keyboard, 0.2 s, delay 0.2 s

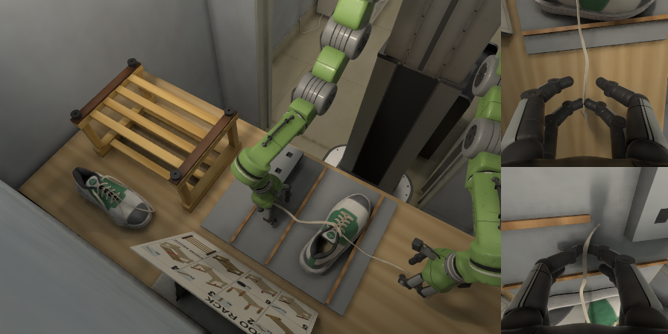R 34 988 424, 26 96 1, 55 -16 82, 0, tips 18 -6 146, 18 8 146, -18 31 147, -18 -42 148. L 358 898 199, -19 97 13, 65 2 76, 32, tips 18 24 147, 18 -24 146, -18 -6 143, -18 6 143. Base. Camera 1024, -4 87 49, 100 4 0

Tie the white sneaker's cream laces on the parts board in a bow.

R> w1
